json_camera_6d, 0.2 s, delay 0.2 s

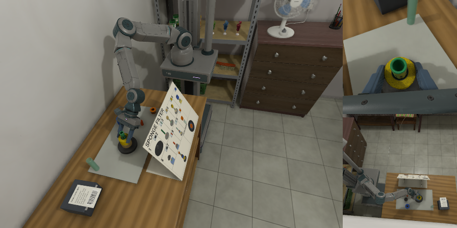R -242 122 910, -32 93 21, -83 -38 41, 54. Base. Camera 824, -9 -66 -75
{"arm": {"position": [-0.242, 0.122, 0.910], "rotation": [-0.457, 0.043, -0.888, -0.832, -0.375, 0.409], "gripper": 0.054}, "base": [0.000, 0.000, 0.000]}

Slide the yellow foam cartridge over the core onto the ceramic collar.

{"arm": {"position": [-0.241, 0.127, 0.916], "rotation": [-0.458, 0.051, -0.887, -0.832, -0.375, 0.408], "gripper": 0.052}, "base": [0.000, 0.000, 0.000]}
